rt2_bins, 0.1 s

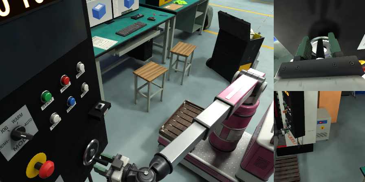R 233 1036 996, 96 29 0, -29 96 -1, 42. Camera -130 1266 1693, 48 -60 -64, -78 -63 0

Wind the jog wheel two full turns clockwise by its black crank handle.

0 126 127 128 129 128 128 32
